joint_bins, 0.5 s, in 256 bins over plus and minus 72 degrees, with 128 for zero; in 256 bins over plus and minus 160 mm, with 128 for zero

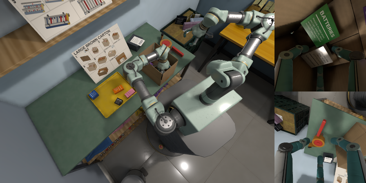R joints 141 66 -124 123 -111 95 114, 441 -344 1050, 35 0 -94, 0 100 0, 65, tips 0 -40 147, 35 20 147, -35 20 146. L joints 89 1 -97 91 -110 97 69, 394 -95 852, -19 -3 -98, 97 17 -19, 72, tips 0 44 146, 38 -22 147, -38 -22 146. Torso joints 306. Base. Camera 9 359 1782, 36 -18 -91, -54 -84 -5

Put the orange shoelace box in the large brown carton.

128 128 128 128 128 128 128 117 128 128 128 128 128 128 128 128 128 147 129 138 128 141 142 122 104 128 122 127 120 132 126 136 132 127 128 128 128 128
